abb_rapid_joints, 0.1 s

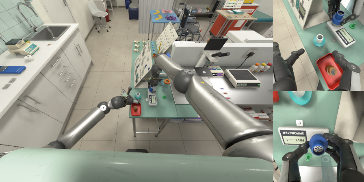R joints 73 -2 -90 17 -74 -5 100, 664 -115 67, 0 1 -100, 99 15 0, 45, tips 0 -32 146, 23 21 146, 0 31 146, -23 21 145. L joints 9 26 -37 108 -22 -51 132, 550 47 92, 61 -35 -71, -49 -87 1, 79, tips 0 49 145, 23 -103 129, 0 -48 147, -23 -103 129. Torso joints 893. Base. Camera 128 4 761, 59 2 -81, 4 -100 0
T_ROB_R: MoveAbsJ [73.2,-2.3,-89.6,17.3,-74.1,-5.4,100.1], vmax, fine, tool0;
T_ROB_R: g_MoveTo 44.6;
T_ROB_R: Set_thumb [0.0,-31.7,145.6];
T_ROB_R: Set_index [23.0,21.3,145.5];
T_ROB_R: Set_middle [0.0,30.6,146.2];
T_ROB_R: Set_ring [-23.0,21.0,145.2];
T_ROB_L: MoveAbsJ [9.1,26.1,-37.1,108.2,-22.0,-51.2,131.6], vmax, fine, tool0;
T_ROB_L: g_MoveTo 79.4;
T_ROB_L: Set_thumb [0.0,49.2,145.1];
T_ROB_L: Set_index [23.0,-102.6,129.0];
T_ROB_L: Set_middle [0.0,-47.8,146.5];
T_ROB_L: Set_ring [-23.0,-102.6,129.0];
Set_torso [893.4];
Set_base [0.0,0.0,0.0];

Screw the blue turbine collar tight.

T_ROB_R: MoveAbsJ [72.6,-5.6,-84.2,9.1,-73.6,-9.2,109.6], vmax, fine, tool0;
T_ROB_R: g_MoveTo 30.2;
T_ROB_R: Set_thumb [0.0,-10.4,139.8];
T_ROB_R: Set_index [23.0,12.4,142.3];
T_ROB_R: Set_middle [0.0,14.0,141.7];
T_ROB_R: Set_ring [-23.0,14.4,143.4];
T_ROB_L: MoveAbsJ [9.2,26.1,-37.0,108.1,-22.1,-51.2,131.6], vmax, fine, tool0;
T_ROB_L: g_MoveTo 80.4;
T_ROB_L: Set_thumb [0.0,50.0,145.0];
T_ROB_L: Set_index [23.0,-102.7,128.8];
T_ROB_L: Set_middle [0.0,-48.2,146.5];
T_ROB_L: Set_ring [-23.0,-102.7,128.8];
Set_base [0.0,0.1,0.0];
